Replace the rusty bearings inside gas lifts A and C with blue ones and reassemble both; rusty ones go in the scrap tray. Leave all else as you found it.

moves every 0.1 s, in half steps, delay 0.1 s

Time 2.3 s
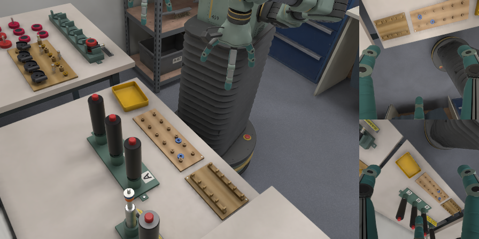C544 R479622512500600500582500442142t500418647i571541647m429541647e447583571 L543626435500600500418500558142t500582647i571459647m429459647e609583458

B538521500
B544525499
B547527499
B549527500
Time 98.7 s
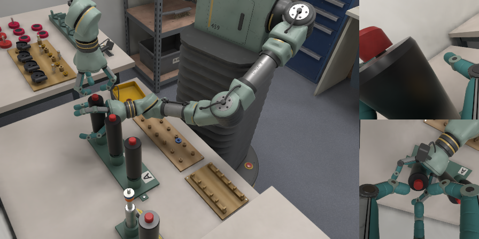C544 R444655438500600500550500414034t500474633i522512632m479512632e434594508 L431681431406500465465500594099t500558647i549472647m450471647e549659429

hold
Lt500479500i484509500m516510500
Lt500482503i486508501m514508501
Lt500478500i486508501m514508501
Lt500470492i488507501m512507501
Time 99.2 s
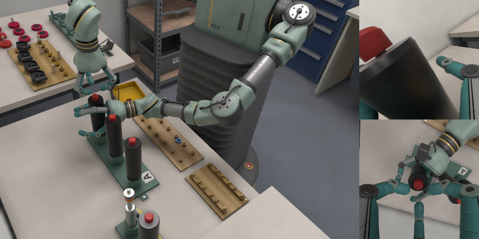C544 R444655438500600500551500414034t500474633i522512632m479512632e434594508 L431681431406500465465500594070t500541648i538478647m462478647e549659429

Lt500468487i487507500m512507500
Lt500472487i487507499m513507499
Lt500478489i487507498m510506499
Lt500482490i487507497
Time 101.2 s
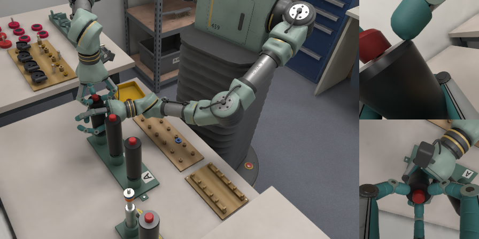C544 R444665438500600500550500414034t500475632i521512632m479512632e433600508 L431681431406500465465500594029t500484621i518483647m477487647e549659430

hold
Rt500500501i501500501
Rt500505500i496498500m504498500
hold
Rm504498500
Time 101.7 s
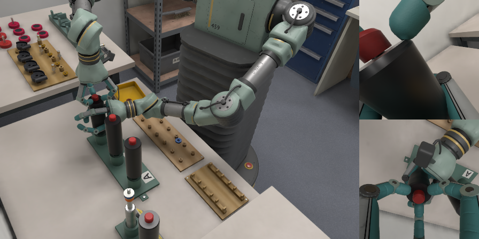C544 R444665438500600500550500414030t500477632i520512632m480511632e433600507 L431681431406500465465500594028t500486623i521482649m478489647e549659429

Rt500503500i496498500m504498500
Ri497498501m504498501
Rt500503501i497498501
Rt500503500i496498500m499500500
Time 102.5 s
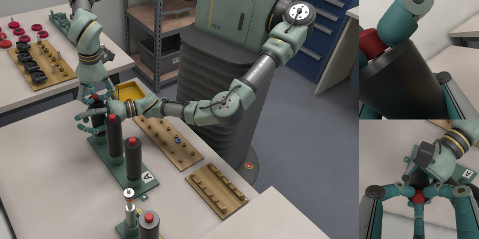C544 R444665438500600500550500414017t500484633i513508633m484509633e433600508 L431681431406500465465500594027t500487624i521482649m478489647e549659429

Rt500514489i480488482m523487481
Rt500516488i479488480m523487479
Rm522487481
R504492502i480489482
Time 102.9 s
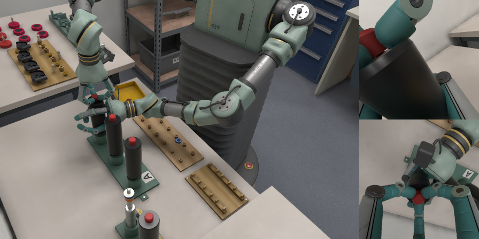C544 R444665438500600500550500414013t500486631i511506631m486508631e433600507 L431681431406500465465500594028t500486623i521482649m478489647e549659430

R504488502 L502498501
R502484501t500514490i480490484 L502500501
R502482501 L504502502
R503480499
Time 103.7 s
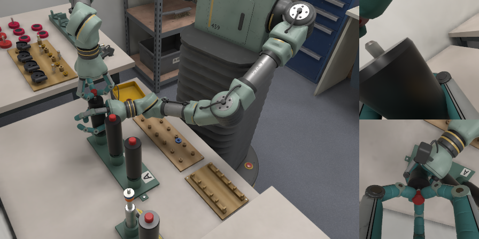C544 R444659438500600500550500414013t500486630i511505630m486508631e434597508 L431681431406501465465500594027t500487624i521482649m479489647e549659430

R502482501i480491484
R502492501
hold
hold
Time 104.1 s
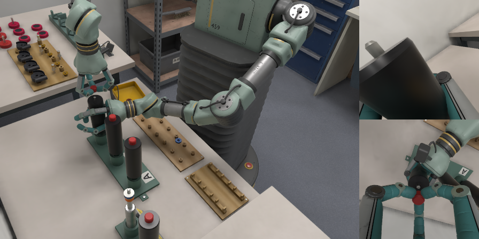C544 R444657438500600500551500414013t500486630i511506630m486508631e434595508 L431681431406501465465500594028t500486623i521482649m479489647e549658430

R487490514
R469482528
R443478551
R428482566
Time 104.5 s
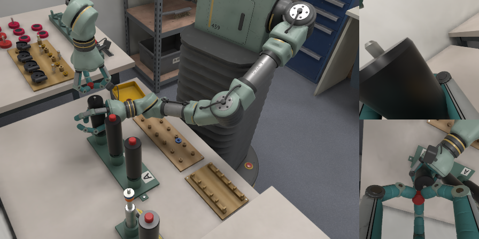C544 R440655441500600500550500414013t500486630i511506630m486508631e433594510 L431681431406501465465500594028t500486623i521482649m479489647e549658430

R415488575 L504496502499500502500
R414498577 L504490502497500501500
R419524570i480492484 L504476502
R433554559 L504460502
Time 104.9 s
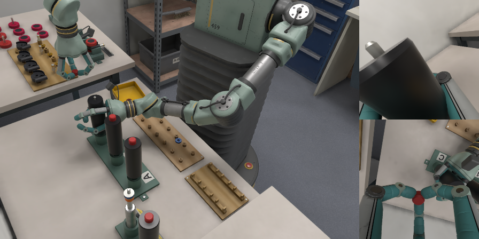C544 R424654455500600500551500414013t500486630i511506630m486508631e428594524 L431681431406501465465501594027t500487623i521482649m479489647e549658429

R456584542 L504450500499500502500
R478604523 L504448500
R496614509 L503448499
R501616503 L502450501
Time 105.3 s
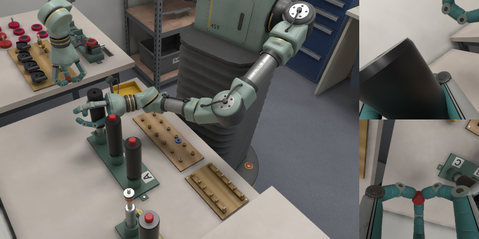C544 R416671462500600500551500414013t500486630i511506630m486508631e425602532 L431672431406499465465502594028t500486623i521482649m479489647e550656427

R504616502 L502450501
R504616502 L503450503
R504616502 L504450502
R504614502 L502452501e490460484
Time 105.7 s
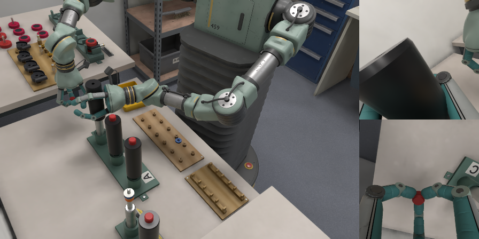C544 R416694463500600500551500414013t500486630i511506630m486508631e425614531 L431664431406499465465501594028t500486623i521482649m479489647e549651424

R502606501 L503454499e486452483
R502590501 L503458499e487456485
R504566500 L504472502
R504542502 L504484502
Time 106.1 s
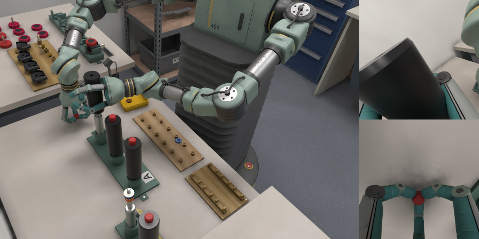C544 R416714463500600500551500414013t500486630i511506630m486508631e428626527 L431657431406499465465501594027t500487623i521482649m479489647e548644421

R504520500 L504492502
R502504501
hold
hold
Rt500511492i484494489m518490486 L502484501
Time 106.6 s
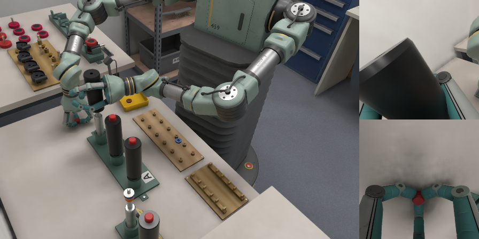C544 R416718462500600500551500414013t500486630i511506630m486508631e429630526 L431656431406499465465501594028t500486623i521482649m479489647e548643420

Rt500504498i494497497m507496496 L502472501
Rt500499500i500500501m500500501 L504460502e493468490
Rt500498500i501501500m499501500 L504458500e488452488
Rt500497499i502501499m498501500 L503456499e490452489
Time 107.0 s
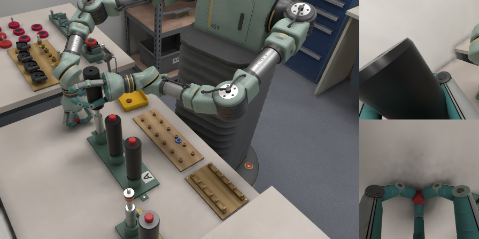C544 R416717463500600500551500414015t500485631i512507631m485508631e429630526 L431652431406499465465501594027t500487624i521482649m479489647e547641419

Rt500496500i503502499m497502500 L503456499e493462490
Rt500492502i509505501m493504501 L502456501e494472495
Rt500493501i510506501m492505501 L504456502e494468493
Rt500493502i510506502m491505502 L504456502e493456492
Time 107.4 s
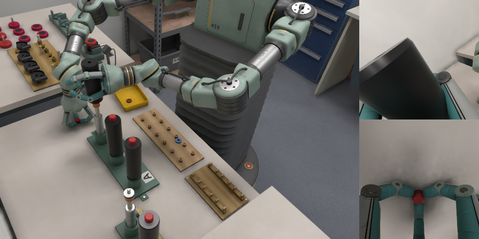C544 R416718462500600500551500414022t500480631i515509631m483509631e429630526 L431645431406499465465501594027t500487623i521482649m479489647e546634417

R504496502t500495502i507505502m494504502 L504458500e490450493
R504476502t500496502i505503502m495503502 L505464498e494456493
R504452502 L510472493
R502416501t500501500i499499500m502500500 L525482474
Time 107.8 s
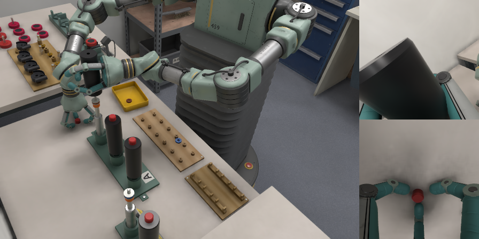C544 R416717463500600500551500414041t500473633i525515633m475514633e428629527 L431637431406499465465501594028t500486623i521482649m479489647e545626416

R503390499i496498500m504498500 L544490452
R504376500 L563496426
R508374497t500501500e492430503 L575498414
R516378490t500501500 L579498406503500499500
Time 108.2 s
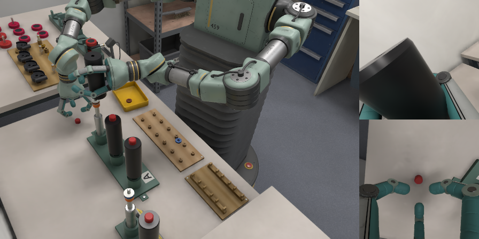C544 R416699462500600500551500414037t500474633i523514633m477514633e426619530 L437636423406499465465501594027t500487624i521482649m479489647e553623409

R528382478 L580498407
R547394465 L579498406
R561404453 L580498407
R573418443 L579498406
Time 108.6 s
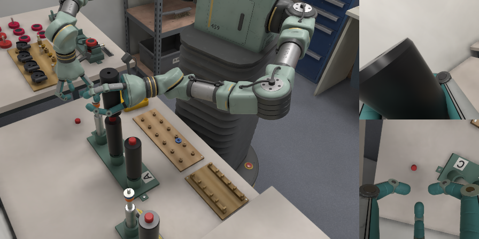C544 R420677459500600500551500414035t500475633i522513633m478513633e426607529 L451636405406500465465500594027t500487623i521482649m479489647e570621400

R579430435 L577498410
R582438432 L563496426
R580444436 L548496445
R566458447 L526496472
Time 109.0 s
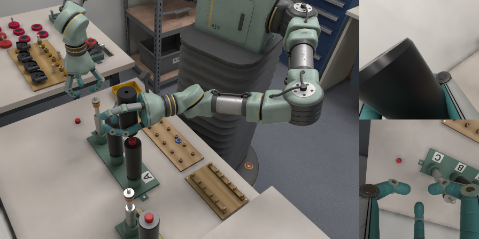C544 R434664446500600500550500414035t500475633i522513633m478513633e429600517 L465637387406500465465500594028t500486622i521482649m479489647e587619395

R551476462 L513496491
R527488480
R512494492 L501496503
hold
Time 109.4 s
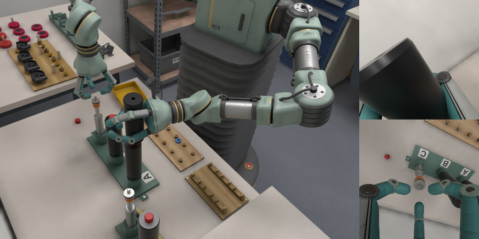C544 R444658438500600500550500414035t500475633i522513633m478513633e434596508 L468637383406500465465500594027t500487624i521482649m479489647e591619394

hold
hold
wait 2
R500498504
hold
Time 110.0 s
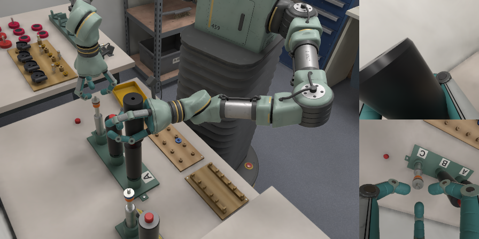C544 R444658437500600500550500414035t500475633i522513633m478513633e434596508 L468637383406500465465500594028t500486623i521482649m479489647e591619394

hold
hold
R503514503
R503532503
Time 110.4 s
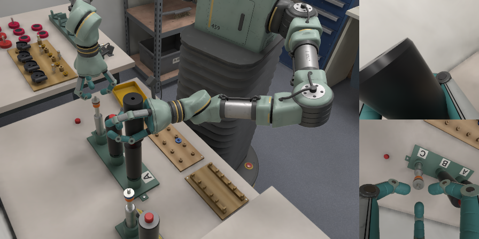C544 R444658438500600500551500414035t500475633i522513633m478513633e434597508 L468637383406500465465500594027t500487624i521482649m479489647e591619394

R501542503
R501536503
R501520503
hold
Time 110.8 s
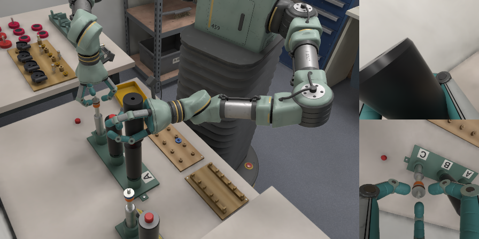C544 R444666438500600500550500414035t500475633i522513633m478513633e433601508 L468637383406500465465500594027t500487623i521482649m479489647e591619394

R502498501
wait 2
Rt500504500i495497500m505497500
hold
Rt500504500
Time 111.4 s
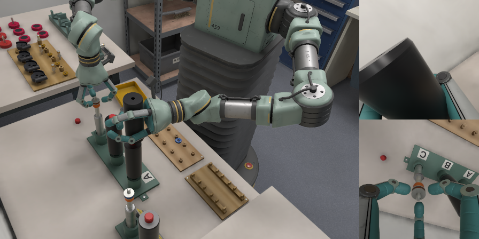C544 R444666438500600500550500414034t500475633i521513633m478513633e433602508 L468637383406500465465500594028t500485622i521482649m479489647e591619394

Rt500504500i495497500m505497500
Ri495497500m505497500
Rt500503500m505497500
Rt500504499m501499499
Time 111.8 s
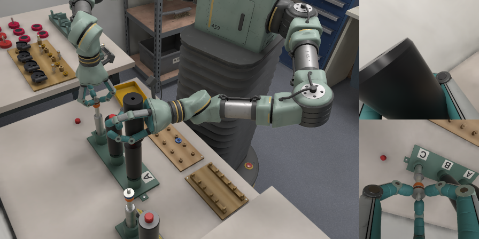C544 R444666438500600500550500414021t500481633i515509633m484509633e433602508 L468637383406500465465500594027t500487624i521482649m479489647e591619394

Rt500501498i497498497m503498497
Rt500502498i495497496m505497496
hold
hold
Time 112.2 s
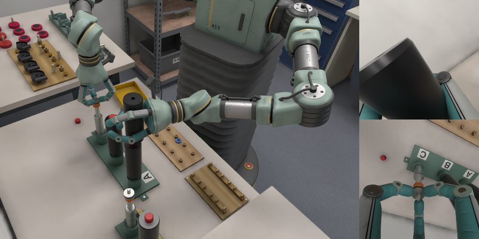C544 R444666438500600500551500414019t500481632i514508633m485508633e433601508 L468637383406500465465500594028t500486623i521482649m479489647e591619394

hold
R501486503
R501472503
R502458501
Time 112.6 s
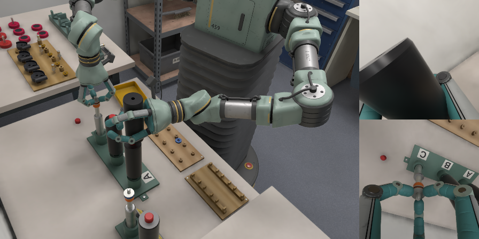C544 R444666438500600500551500414019t500481632i514507633m485508633e433601508 L468637383406500465465500594028t500486623i521482649m479489647e591619394

R501456507
R493464530
R480482557
R471514581 L501496503501500498500
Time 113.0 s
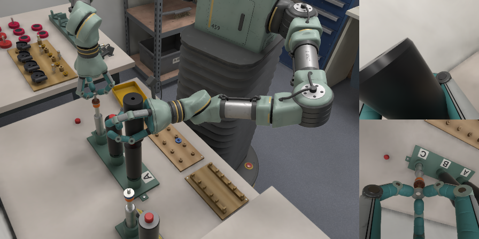C544 R443659439500600500551500414019t500481632i514507633m485508633e433597510 L468637383406500465465500594027t500487624i521482649m479489647e591619394

R465544594
R465564599
R464574596
R469584585i495499497
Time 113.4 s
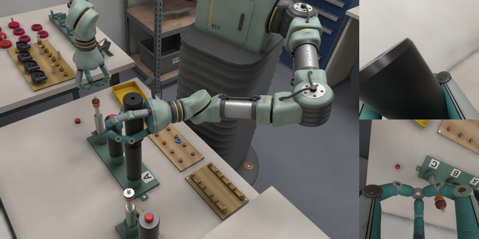C544 R437665456500600500550500414019t500481632i514507633m485508633e427601526 L468637383406500465465500594028t500486623i521482649m479489647e591619394

R474594574e488546559
R484606554
R488614534
R496620518
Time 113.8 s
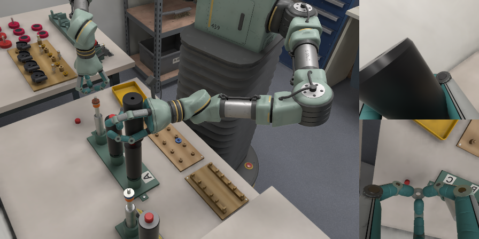C544 R432683470500600500551500414019t500481632i514508632m485508633e424610539 L468637383406500465465500594028t500486623i521482649m479489647e591618394

R499620506
R504612502
R504598502
R504572502
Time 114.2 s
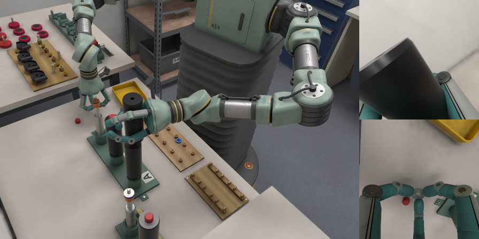C544 R431706472500600500551500414019t500481632i514508632m485508633e425622538 L468637383406500465465500594027t500487624i521482649m479489647e590618394

R502546501
R502520501
R502506501
hold
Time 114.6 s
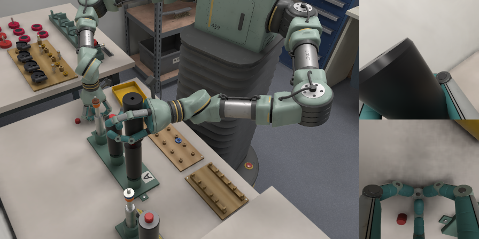C544 R431717472500600500550500414019t500481632i514508632m485508632e427629536 L468637383406500465465500594028t500486623i521482649m479489647e590618394

hold
Ri496500499m504498498
Rt500501500i499500500m501499500
Rt500499500i501500500m499500500
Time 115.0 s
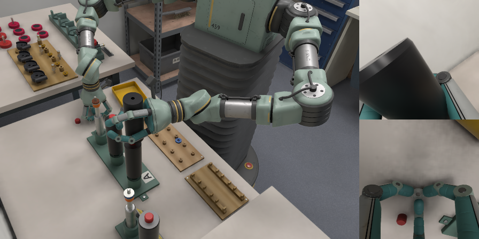C544 R431717472500600500550500414019t500481632i514508632m485508632e427629536 L468637383406500465465500594027t500487623i521482649m479489647e590619394

Rt500498500i502501500m498501500
Rt500496500i503502500m497502500
Rt500495500i505503500m495503500
Rt500492501i508505501m493505501
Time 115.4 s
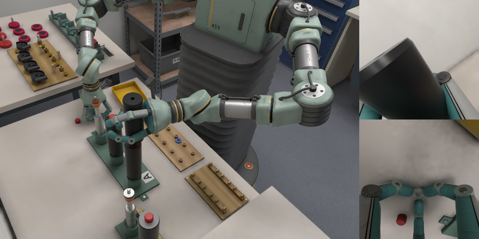C544 R431717472500600500550500414021t500480632i515508632m484508632e427629536 L468637383406500465465500594027t500487623i521482649m479489647e590619394

Rt500493501i508506501m493505501
Rt500494501i507505501m494504501
Rt500496501i505504501m495503501
Rt500495501i502502501m498501501
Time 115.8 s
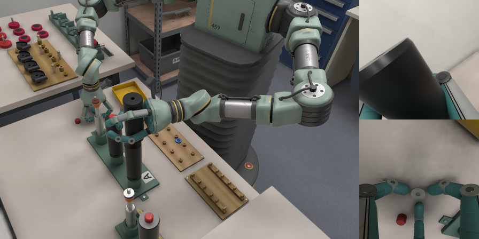C544 R431717472500600500551500414036t500473632i522513632m478513632e427629536 L468637383406500465465500594028t500486623i521482649m479489647e590619394

Rt500499501i499500501m501500501
Rt500501501i499499501
hold
Rt500504500i499499500m501499500
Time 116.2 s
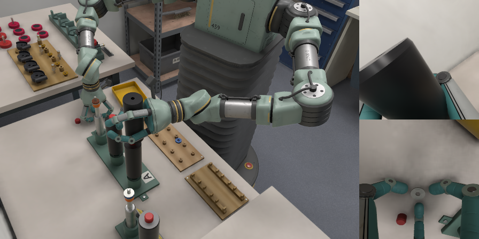C544 R431717472500600500550500414039t500471632i523513632m477513632e427629536 L468637383406500465465500594027t500487623i521482649m479489647e590618394

Rt500508497i491495495m509494495
R503496503t500514493i483490489m517490489
R504476502t500513493i483490488m517490488
R504448502t500496503i506504504m493504504e494468499
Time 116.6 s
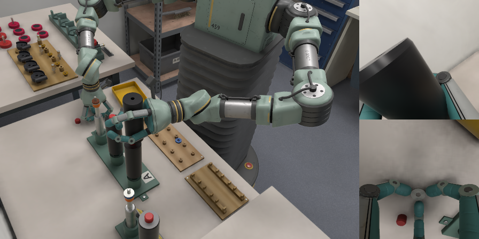C544 R431718472500600500551500414021t500479630i515509628m485508628e427629536 L468637383406500465465500594027t500487623i521482649m479489647e590619394

R502416501
R502392501
R502380501m494504503
R503376497
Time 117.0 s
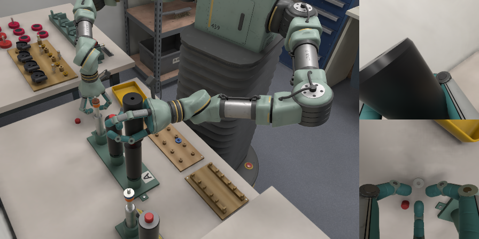C544 R431704472500600500551500414030t500476632i519511631m480511632e425621538 L468637383406500465465500594028t500486623i521482649m479489647e590618394

R509380486
R516384470
R523394451
R528404434
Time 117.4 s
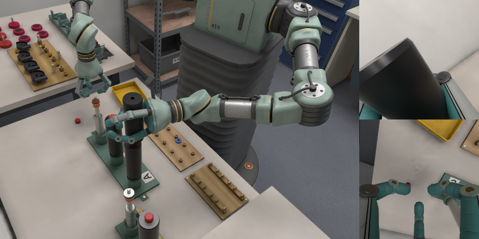C544 R432682469500600500550500414034t500475633i521513632m478512632e424610539 L468637384406500465465500594027t500487623i521482649m479489647e590619394

R533418418
R538430408e528458403
R542438405
R540444408
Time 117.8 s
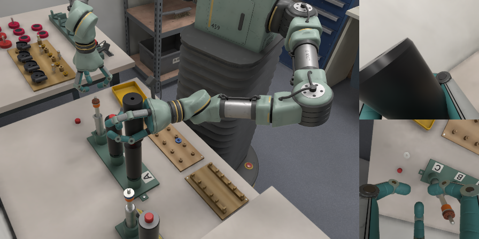C544 R438666455500600500551500414034t500475633i521513632m478512632e427601525 L468637383406500465465500594027t500487623i521482649m479489647e590619394

R534458423
R524474443
R514488469
hold
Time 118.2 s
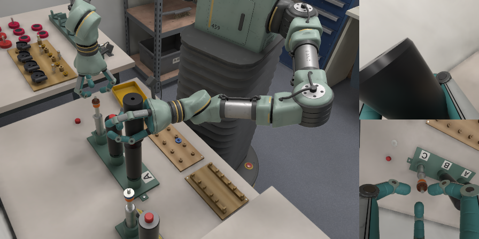C544 R443659439500600500550500414034t500475633i521513632m478512632e433596509 L468637383406500465465500594028t500486623i521482649m479490647e590618394

hold
hold
hold
R501518503
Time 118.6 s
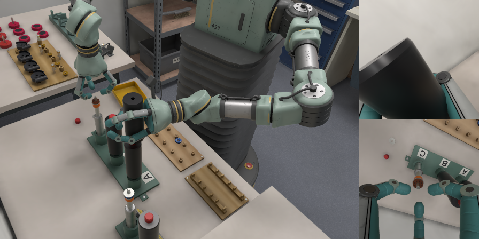C544 R444658438500600500550500414034t500475633i521513632m478512632e434596508 L468637383406500465465500594027t500487624i521482649m479489647e591618394

R501538503
R501546503
R503538503
R503522503
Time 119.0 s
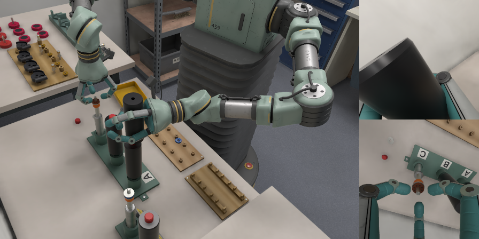C544 R444664438500600500551500414034t500475633i521513632m478512632e433600508 L468637383406500465465500594027t500487623i521482649m479489647e591618394

hold
hold
hold
Rt500506500i496497500m504498500
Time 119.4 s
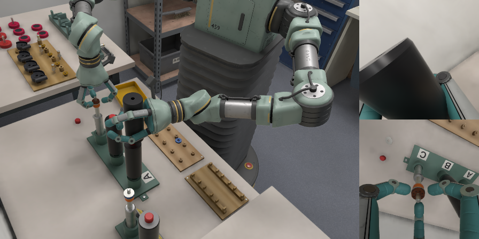C544 R444667438500600500551500414034t500475633i521513632m478512632e433602508 L468637383406500465465500594028t500486622i521482649m479490647e591618394

hold
Rm504498500
Rt500503500i496498500m504498500
Rt500503500i496498500m504498500
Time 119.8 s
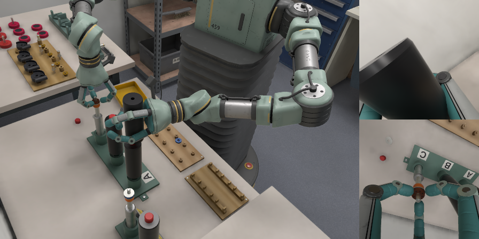C544 R444667438500600500550500414024t500481633i517510632m482511632e433602508 L468637383406500465465500594027t500487624i521482649m479489647e591618394

Rt500503500i496498500m504498500
Rt500504500i496498500m504497500
Rt500499500i496498500m499500500
Rt500501498i498499498m502498498
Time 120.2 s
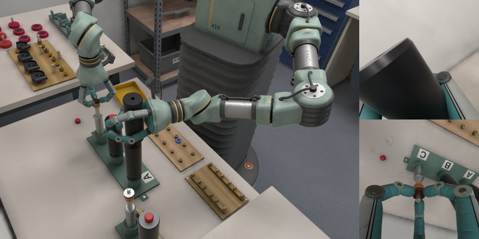C544 R444667438500600500550500414018t500483633i514508633m485509633e433602508 L468637383406500465465500594027t500486623i521482649m479489647e591618394

Rt500503497i496498497m505497496
Ri497498497
Rt500504498
Ri496497497m506497497
